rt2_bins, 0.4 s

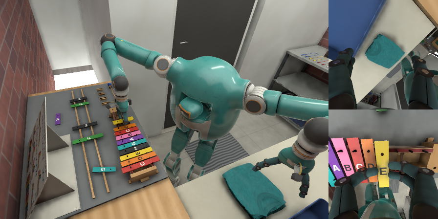R 302 -318 911, 1 0 -100, -54 -84 -1, 18, tips 0 -18 130, 12 17 131, -12 17 131. L 339 402 1080, 0 0 -100, 0 -100 0, 126, tips 0 75 145, 12 -74 147, -12 -74 147. Base. Camera 853 219 1646, -67 -36 -65, -53 85 8

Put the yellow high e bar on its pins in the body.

0 128 128 116 129 130 128 248 128 128 128 128 128 128 128 128 128 128 128 128 128 128 128 0 128 128 128 128 128 128 128 128 128 128 128 128
